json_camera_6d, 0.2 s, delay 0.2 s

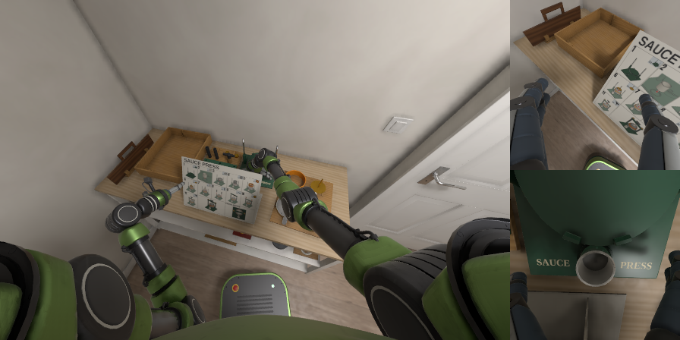R -2 39 1046, 3 50 87, 99 10 -9, 126, tips 0 -101 128, 12 99 131, -12 100 131. L -391 86 735, -29 -16 94, 92 -31 23, 126, tips 0 75 145, 12 -74 147, -12 -74 147. Base. Head -3 54. Camera 915, 0 -59 -81
{"right": {"position": [-0.002, 0.039, 1.046], "rotation": [0.133, -0.863, 0.488, 0.991, 0.099, -0.094], "gripper": 0.126, "thumb": [0.000, -0.101, 0.128], "index": [0.012, 0.099, 0.131], "middle": [-0.012, 0.100, 0.131]}, "left": {"position": [-0.391, 0.086, 0.735], "rotation": [-0.255, -0.938, -0.234, 0.923, -0.308, 0.229], "gripper": 0.126, "thumb": [0.000, 0.075, 0.145], "index": [0.012, -0.074, 0.147], "middle": [-0.012, -0.074, 0.147]}, "base": [0.000, 0.000, 0.000], "head": [-0.047, 0.936]}

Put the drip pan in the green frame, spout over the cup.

{"right": {"position": [0.000, 0.022, 1.022], "rotation": [0.128, -0.865, 0.485, 0.991, 0.096, -0.091], "gripper": 0.126, "thumb": [0.000, -0.086, 0.139], "index": [0.012, 0.086, 0.139], "middle": [-0.012, 0.086, 0.139]}, "left": {"position": [-0.391, 0.086, 0.735], "rotation": [-0.255, -0.938, -0.234, 0.923, -0.308, 0.230], "gripper": 0.126, "thumb": [0.000, 0.075, 0.145], "index": [0.012, -0.074, 0.147], "middle": [-0.012, -0.074, 0.147]}, "base": [0.000, 0.000, 0.000], "head": [-0.047, 0.936]}
